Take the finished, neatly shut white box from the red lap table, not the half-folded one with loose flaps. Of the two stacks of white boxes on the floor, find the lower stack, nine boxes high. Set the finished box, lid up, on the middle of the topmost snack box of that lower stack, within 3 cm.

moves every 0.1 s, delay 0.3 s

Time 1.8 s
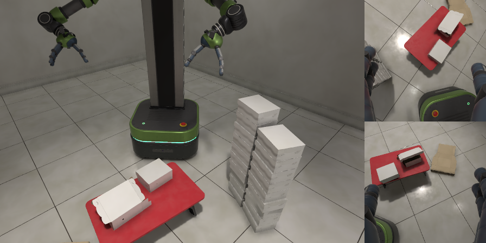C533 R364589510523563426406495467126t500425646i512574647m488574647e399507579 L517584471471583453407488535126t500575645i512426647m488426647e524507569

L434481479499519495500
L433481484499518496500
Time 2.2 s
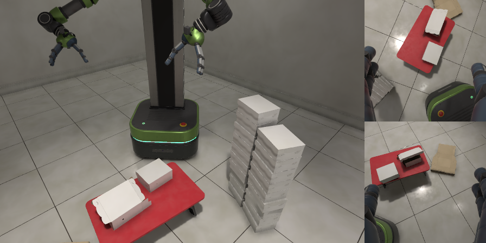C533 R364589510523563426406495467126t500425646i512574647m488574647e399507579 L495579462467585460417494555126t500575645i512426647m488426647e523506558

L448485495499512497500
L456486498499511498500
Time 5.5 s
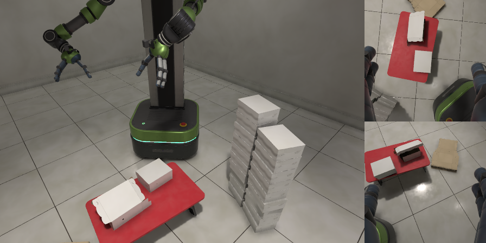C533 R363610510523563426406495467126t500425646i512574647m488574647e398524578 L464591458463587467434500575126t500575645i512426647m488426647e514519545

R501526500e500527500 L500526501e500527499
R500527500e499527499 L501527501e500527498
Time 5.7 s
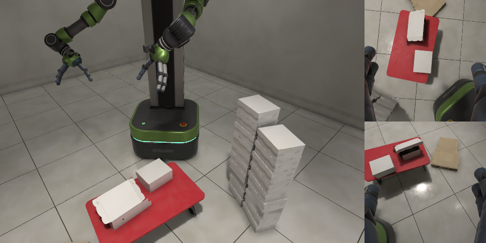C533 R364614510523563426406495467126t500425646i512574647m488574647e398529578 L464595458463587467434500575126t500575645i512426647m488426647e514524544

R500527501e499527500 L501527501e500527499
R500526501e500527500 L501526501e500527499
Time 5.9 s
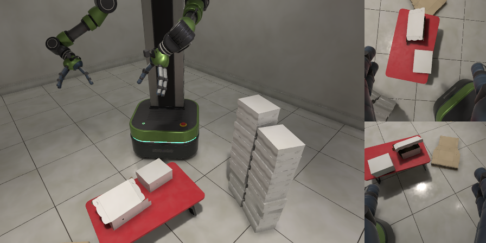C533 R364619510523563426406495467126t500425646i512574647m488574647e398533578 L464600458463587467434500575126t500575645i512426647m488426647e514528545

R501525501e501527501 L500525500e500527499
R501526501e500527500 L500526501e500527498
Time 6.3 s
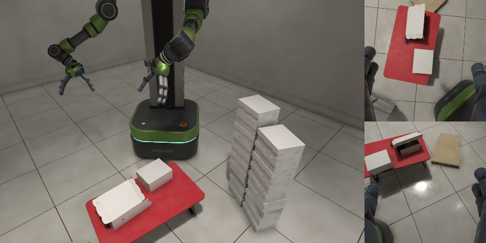C533 R364628510523563426406495467126t500425646i512574647m488574647e398542578 L464609458463587467434500575126t500575645i512426647m488426647e514537545

R500526500e500527500 L501526501e500526499
R500526501e500527500 L501525500e500527499
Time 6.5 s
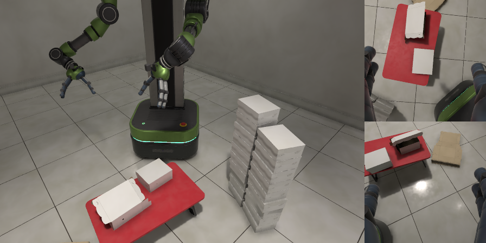C533 R364632510523563426406495467126t500425646i512574647m488574647e398547578 L464613458463587467434500575126t500575645i512426647m488426647e514541545

R501527501e500527500 L501527501e500527498
R501527501e500527500 L500527501e500526498
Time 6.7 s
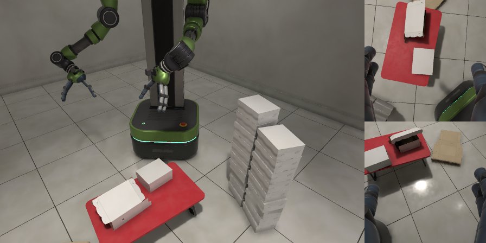C533 R364636510523563426406495467126t500425646i512574647m488574647e398551578 L464617458463587467434500575126t500575645i512426647m488426647e514546544

R501526501e500527500 L500527501e500526498
R500525500e500527500 L500526500e500526499
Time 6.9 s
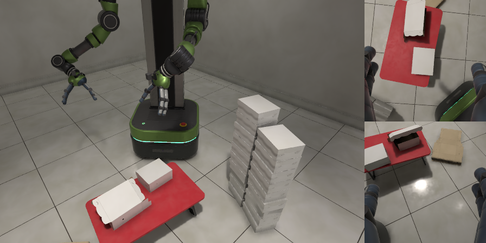C533 R364641510523563426406495467126t500425646i512574647m488574647e398556578 L464622458463587467434500575126t500575645i512426647m488426647e514550545

R500525500e500527500 L501525500e500527499
R500526500e500527500 L501526501e500527499
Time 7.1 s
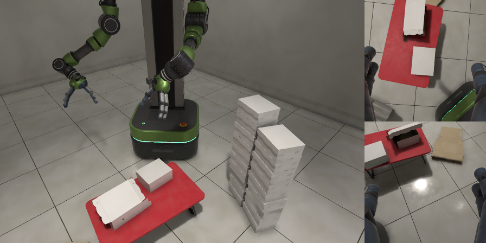C533 R364646510523563426406495467126t500425646i512574647m488574647e398560578 L464627458463587467434500575126t500575645i512426647m488426647e514555545

R500526501e500527500 L501525501e500527499
R500526501e500527500 L500527501e500527499
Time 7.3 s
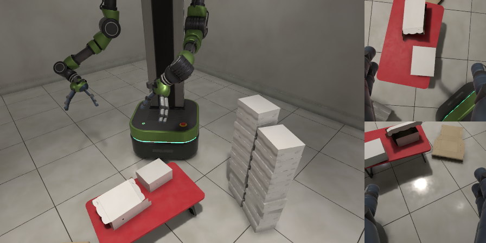C533 R364650510523563426406495467126t500425646i512574647m488574647e398564578 L464631458463587467434500575126t500575645i512426647m488426647e514559544

R500527501e500527500 L500527500e500527498
R501527500e500528500 L500527501e500527498
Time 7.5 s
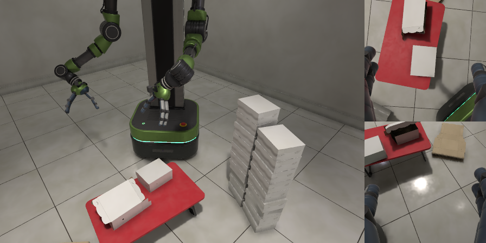C533 R364654510523563426406495467126t500425646i512574647m488574647e398569578 L464635458463587467434500575126t500575645i512426647m488426647e514564544

R501527500e500527500 L501526501e500527499
R501526500e500527500 L501526501e500527499
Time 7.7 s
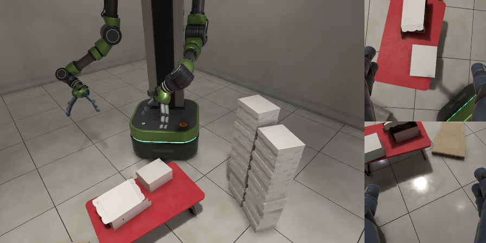C533 R364659510523563426406495467126t500425646i512574647m488574647e398573578 L464640458463587467434500575126t500575645i512426647m488426647e514568545

R500525501e501527500 L501525501e500527499
R500525501e501527500 L500526500e500527499
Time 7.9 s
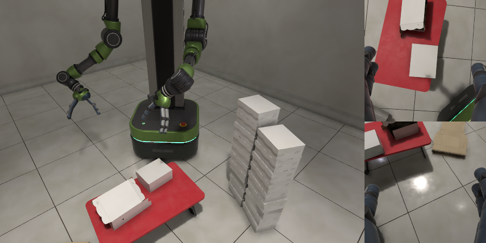C533 R364663510523563426406495467126t500425646i512574647m488574647e398578578 L464644458463587467434500575126t500575645i512426647m488426647e514573544

R500526501e500527500 L500527500e500527499
R501526500e500527500 L500526500e500527499
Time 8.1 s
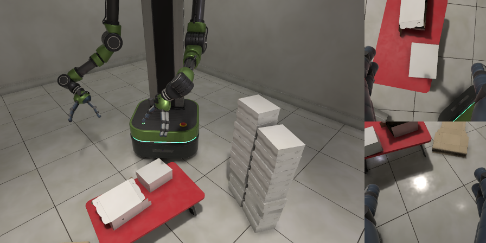C533 R364668510523563426406495467126t500425646i512574647m488574647e398582578 L464649458463587467434500575126t500575645i512426647m488426647e514577545

R501527500e500527500 L500526501e500527499
R500526500e500527500 L500526501e500527499
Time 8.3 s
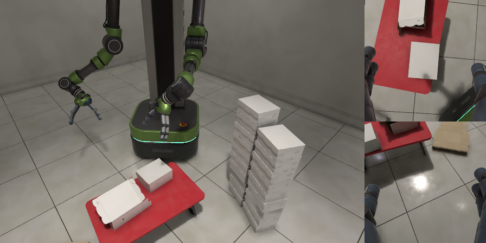C533 R364672510523563426406495467126t500425646i512574647m488574647e398587578 L464653458463587467434500575126t500575645i512426647m488426647e514582545

R500525501e500527500 L501526501e500527499
R500523500e502527501 L501523500e500527500
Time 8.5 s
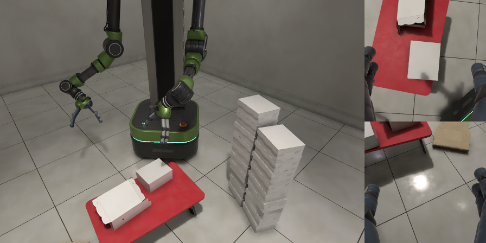C533 R364676510523563426406495467126t500425646i512574647m488574647e398591578 L464658458463587467434500575126t500575645i512426647m488426647e514586544

R500520500e504528502 L501520500e500527500
R501516500e503523502 L500516501e500522500
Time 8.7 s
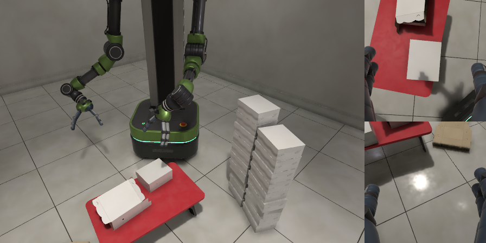C533 R364681510523563426406495467126t500425646i512574647m488574647e398596578 L464662458463587467434500575126t500575645i512426647m488426647e514591545

R500512501e502516501 L500512501e500516500
R500507501e500509500 L500507501e500508499
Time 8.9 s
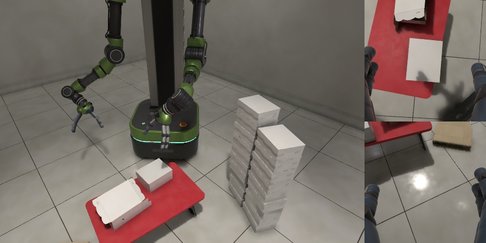C533 R364685510523563426406495467126t500425646i512574647m488574647e399600579 L464666458463587467434500575126t500575645i512426647m488426647e514595545

hold
hold
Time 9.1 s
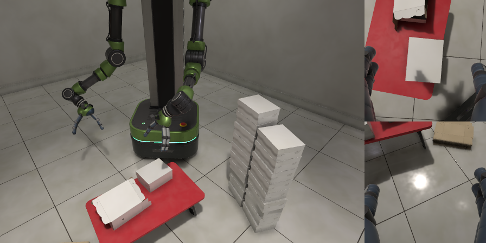C533 R364688510523563426406495467126t500425646i512574647m488574647e399605579 L464669458463587467434500575126t500575645i512426647m488426647e514599545

hold
hold
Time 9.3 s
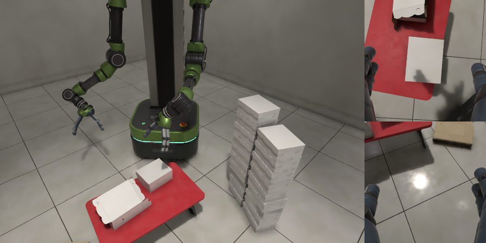C533 R364689510523563426406495467126t500425646i512574647m488574647e400607579 L464670458463587467434500575126t500575645i512426647m488426647e514601545

R500503500e500503500 L501503500e500503499
R500509500e500509500 L501509500e500509499
R501517500e500518500 L501517500e500517499
R501525500e499523499 L500525501e500523498
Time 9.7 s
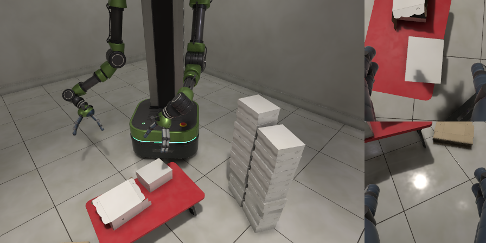C533 R364689511523563426406495467126t500425646i512574647m488574647e399607579 L464670458463587467434500575126t500575645i512426647m488426647e514602545

R500532500e496526498 L500532501e499525497
R500532500e496526498 L500532501e499526498
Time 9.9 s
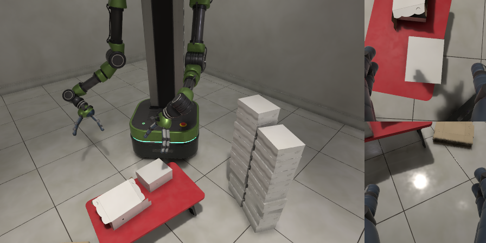C533 R364690510523563426406495467126t500425646i512574647m488574647e399608579 L464671458463587467434500575126t500575645i512426647m488426647e514602545

R500529500e497526499 L500529500e499526498
R500526501e500527500 L500526500e500526499
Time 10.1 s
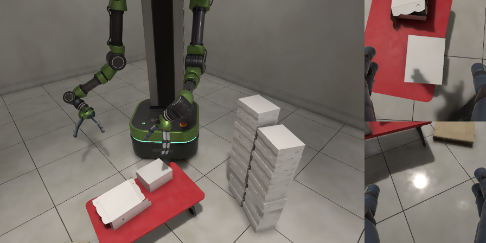C533 R364694510523563426406495467126t500425646i512574647m488574647e399611579 L464675458463587467434500575126t500575645i512426647m488426647e514606545

R500525501e501527500 L500525500e500527499
R500526501e500528500 L500526501e500527499
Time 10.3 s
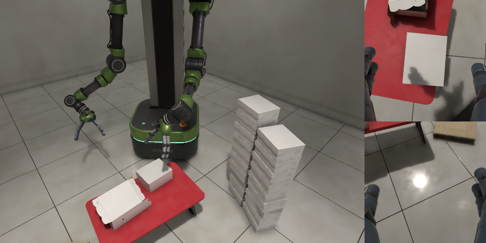C533 R364700510523563426406495467126t500425646i512574647m488574647e398615578 L464681458463587467434500575126t500575645i512426647m488426647e514610545

R500526500e500527500 L500526501e500527499
R500526500e500527500 L501527501e500527499
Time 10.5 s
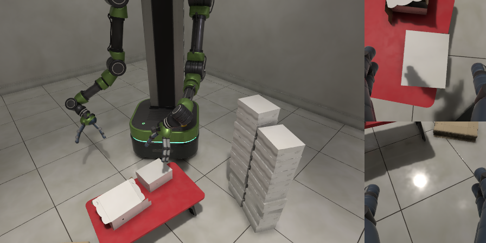C533 R364704510523563426406495467126t500425646i512574647m488574647e398620578 L464685458463587467434500575126t500575645i512426647m488426647e514615544

R500526500e500527500 L501526500e500527499
R501523500e503528501 L501523500e500527500
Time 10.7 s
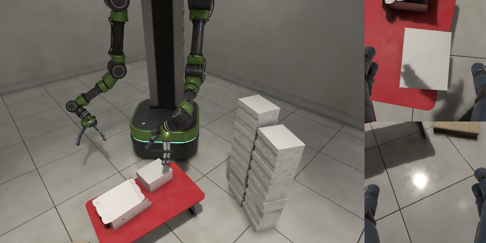C533 R364708511523563426406495467126t500425646i512574647m488574647e398624578 L464689458463587467434500575126t500575645i512426647m488426647e514619544

R501516500e504524502 L500516500e500524501
hold
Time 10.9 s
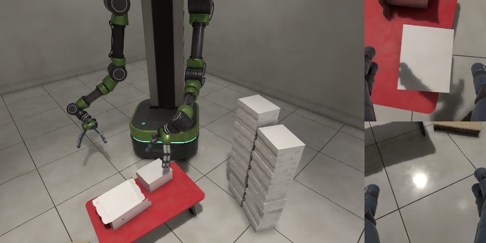C533 R364713510523563426406495467126t500425646i512574647m488574647e398629578 L464694458463587467434500575126t500575645i512426647m488426647e514624545

hold
hold
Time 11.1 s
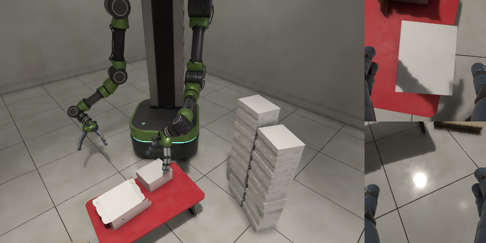C533 R364717510523563426406495467126t500425646i512574647m488574647e398633578 L464698458463587467434500575126t500575645i512426647m488426647e514628545

hold
L497508498
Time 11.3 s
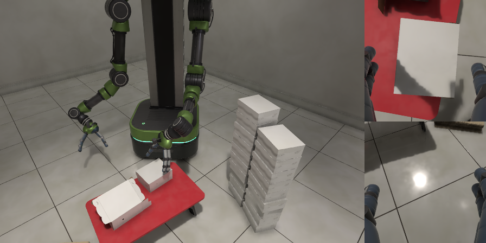C533 R364719510523563426406495467126t500425646i512574647m488574647e399637579 L464700458463587467434500575126t500575645i512426647m488426647e514632545

L493515496500501500500
L490524494
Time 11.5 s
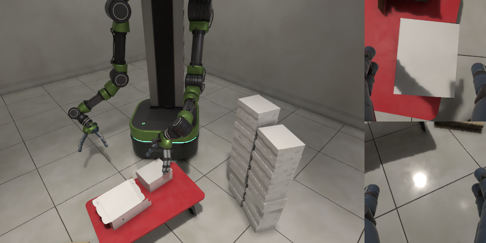C533 R364719510523563426406495467126t500425646i512574647m488574647e400637579 L464700458463587467434500575126t500575645i512426647m488426647e514632545

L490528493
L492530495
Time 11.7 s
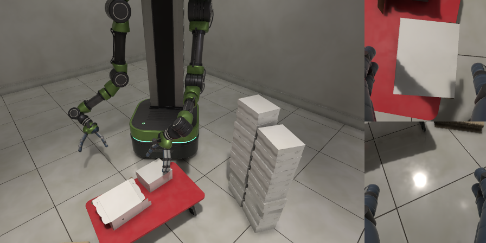C533 R364719510523563426406495467126t500425646i512574647m488574647e399637579 L464701458463587467434500575126t500575645i512426647m488426647e514632545

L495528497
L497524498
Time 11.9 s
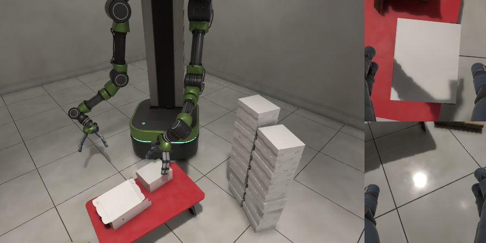C533 R364719510523563426406495467126t500425646i512574647m488574647e399637579 L462704457463587468434500575126t500575645i512426647m488426647e513630542

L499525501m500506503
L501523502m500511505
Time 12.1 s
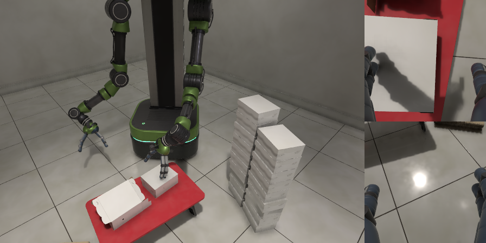C533 R364719510523563426406495467126t500425646i512574647m488574647e399637579 L461709455463587468435500576126t500575645i512426647m488425646e512629538

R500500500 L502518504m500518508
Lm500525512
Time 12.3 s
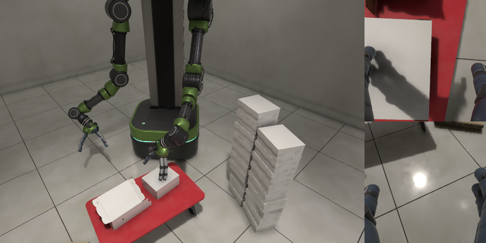C533 R364719511523563426406495467126t500425646i512574647m488574647e399637579 L460711454464586465434503575126t500575645i512426647m488417642e511628537

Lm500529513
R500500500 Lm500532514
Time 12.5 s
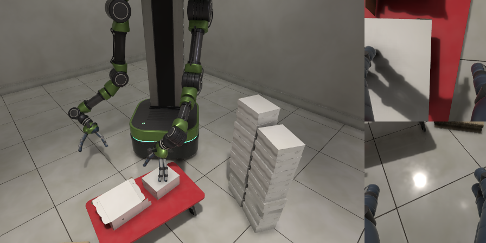C533 R364719511523563426406495467126t500425646i512574647m488574647e399637579 L459713453466586463434507575126t500575645i512426647m488409638e510627536

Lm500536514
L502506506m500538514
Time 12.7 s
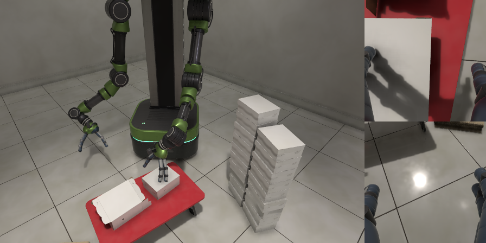C533 R364719511523563426406495467126t500425646i512574647m488574647e399637579 L459714453467586462434508575126t500575645i512426646m488409638e510628537

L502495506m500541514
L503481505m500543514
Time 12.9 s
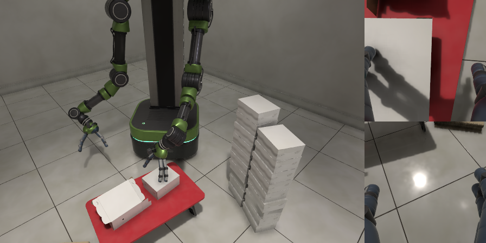C533 R364719511523563426406495467126t500425646i512574647m488574647e399637579 L460714453468586461434509575126t500575645i512426646m488410638e510628537

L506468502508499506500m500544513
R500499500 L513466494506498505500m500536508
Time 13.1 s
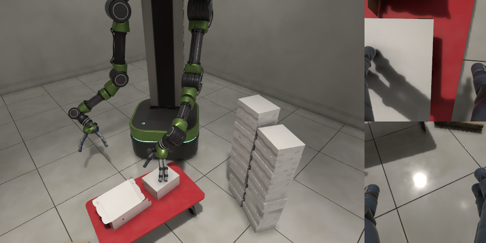C533 R364719511523563426406495467126t500425646i512574647m488574647e399637579 L460713453468586461434509575126t500575645i512426646m488412639e510628537

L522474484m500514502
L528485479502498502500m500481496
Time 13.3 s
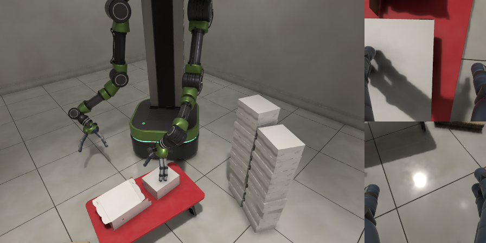C533 R364720510523563426406495467126t500425646i512574647m488574647e399637579 L460711453467587463434507575126t500575645i512426646m488423645e511629538

L528494479501498501500m500472494
L522498484m500474494
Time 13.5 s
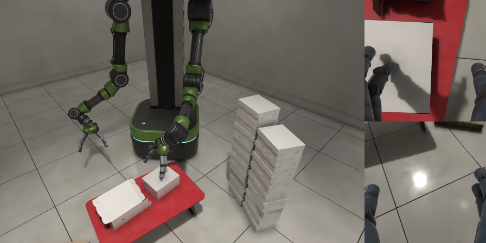C533 R364719510523563426406495467126t500425646i512574647m488574647e399637579 L462706453465587466433502575119t500575645i512426646m488453653e512629539

hold
hold
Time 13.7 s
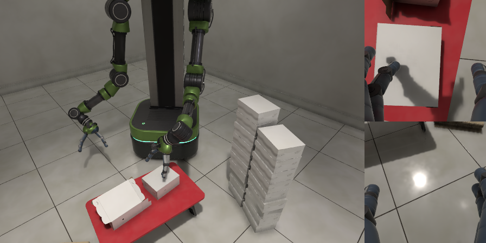C533 R364719510523563426406495467126t500425646i512574647m488574647e399637579 L466702450464587467433501574119t500575645i512426646m488452653e513628536

Lm500498499
hold
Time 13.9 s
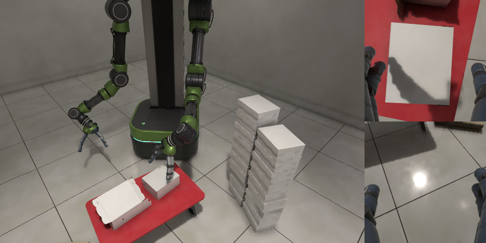C533 R364719510523563426406495467126t500425646i512574647m488574647e399637579 L470702447464587467432500573126t500575645i512426646m488432649e514627534

hold
hold
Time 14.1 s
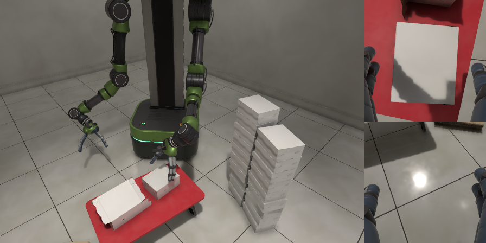C533 R364719510523563426406495467126t500425646i512574647m488574647e399637579 L471702446464587467432500573126t500575645i512426646m488427647e515626533

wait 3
L498510498499499501500
L496520496499498501500
L494530495
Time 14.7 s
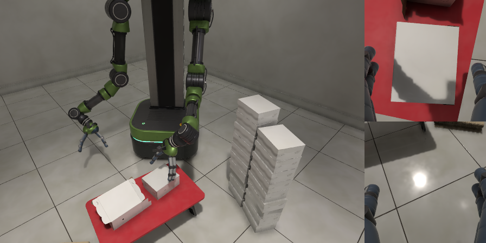C533 R364719510523563426406495467126t500425646i512574647m488574647e399637579 L471702446464587467432500573126t500575645i512426646m488426647e515626533

L495532496
L497529498
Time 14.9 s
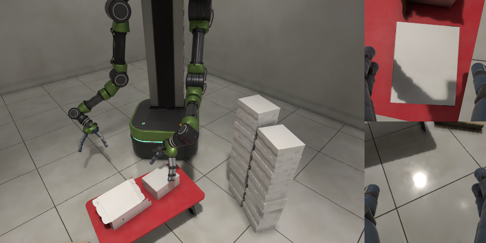C533 R364719510523563426406495467126t500425646i512574647m488574647e399637579 L471703445464587466431500573126t500575645i512426646m488426647e515626532

L498523499
L499514500
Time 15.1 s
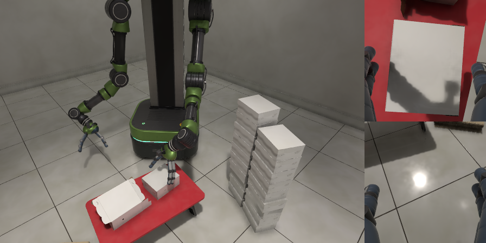C533 R364719510523563426406495467126t500425646i512574647m488574647e399637579 L470709444464587465431500572126t500575645i512426646m488426647e514624529

L500507500
hold
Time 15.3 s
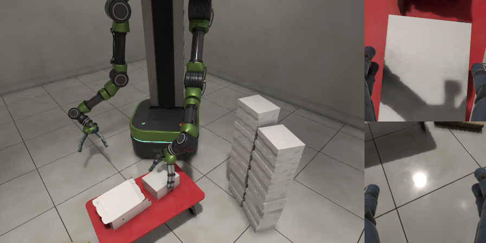C533 R364719510523563426406495467126t500425646i512574647m488574647e399637579 L469714444464587465430500572126t500575645i512426646m488426647e513621525

hold
hold
